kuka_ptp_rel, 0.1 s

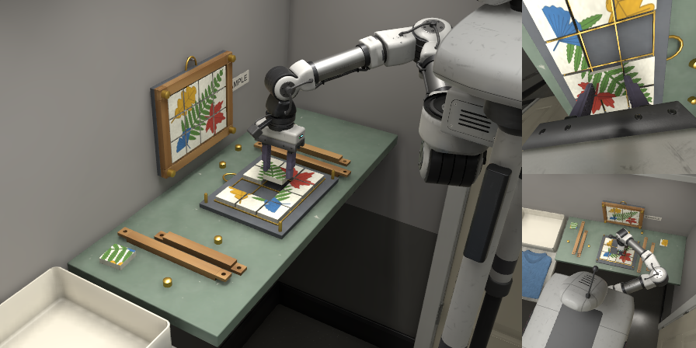R joints 64 108 -94 122 -76 77 142, 646 -16 59, 0 2 -100, 100 8 0, 53. Torso joints 616. Base. Camera -57 1033 827, 50 -69 -53, -81 -59 2

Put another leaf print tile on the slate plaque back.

PTP_REL {A1 0.05, A2 -0.16, A3 0.11, A4 0.02, A5 -0.09, A6 0.15, A7 0.02}
GRIP(42.8)
